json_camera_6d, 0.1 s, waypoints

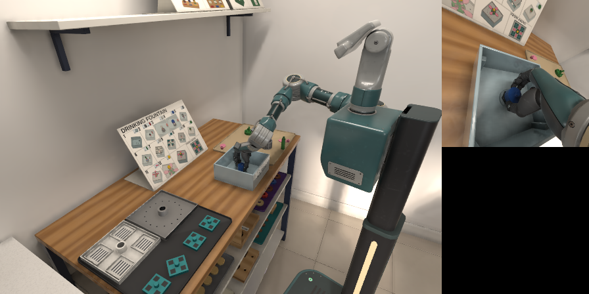R 97 87 1159, 3 87 49, -51 -40 76, 32, tips 18 24 124, 24 71 125, 6 71 125, -10 40 61, -21 39 55. Base. Camera 1565, -3 -88 -48
{"arm": {"position": [0.097, 0.087, 1.159], "rotation": [-0.858, 0.274, -0.435, -0.513, -0.405, 0.757], "gripper": 0.032, "thumb": [0.018, 0.024, 0.124], "index": [0.024, 0.071, 0.125], "middle": [0.006, 0.071, 0.125], "ring": [-0.010, 0.040, 0.061], "little": [-0.021, 0.039, 0.055]}, "base": [0.000, 0.000, 0.000]}

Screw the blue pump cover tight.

{"arm": {"position": [0.097, 0.086, 1.159], "rotation": [-0.954, 0.172, -0.245, -0.297, -0.456, 0.839], "gripper": 0.017, "thumb": [0.013, 0.040, 0.120], "index": [0.023, 0.061, 0.123], "middle": [0.006, 0.065, 0.123], "ring": [-0.010, 0.041, 0.058], "little": [-0.021, 0.039, 0.053]}, "base": [0.000, 0.000, 0.000]}
